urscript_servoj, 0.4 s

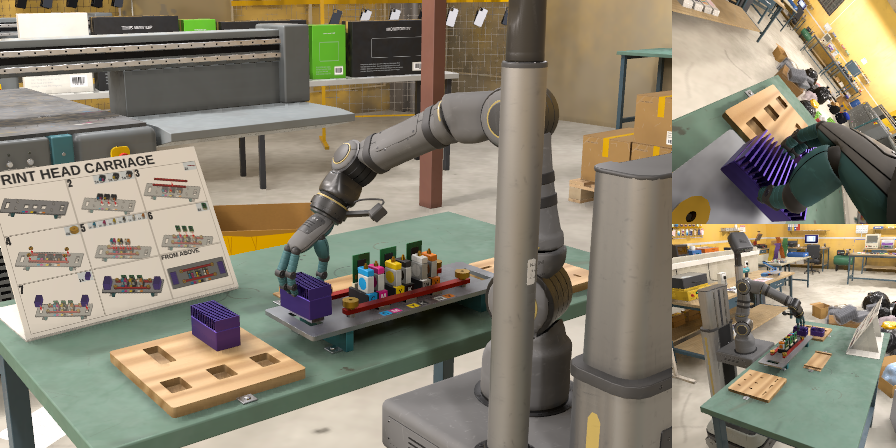R joints -22 -1 -6 117 42 59 -96, 363 197 924, 3 1 -100, -1 100 1, 38, tips 14 14 105, 21 65 106, 6 65 105. Torso joints 431. Base. Camera -771 910 1390, 80 -54 -26, -57 -82 -1
servoj([-0.3869, -0.0224, -0.1086, 2.0404, 0.7397, 1.0332, -1.6773])
rq_move(135)
set_thumb([0.014, 0.014, 0.105])
set_index([0.021, 0.065, 0.106])
set_middle([0.006, 0.065, 0.105])
set_torso([0.431])
set_base([0.000, 0.000, 0.0000])

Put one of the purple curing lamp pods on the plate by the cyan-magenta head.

servoj([-0.3872, -0.0184, -0.1079, 2.0675, 0.7618, 1.0028, -1.7123])
rq_move(182)
set_thumb([0.017, 0.047, 0.093])
set_index([0.019, 0.047, 0.101])
set_middle([0.005, 0.048, 0.100])
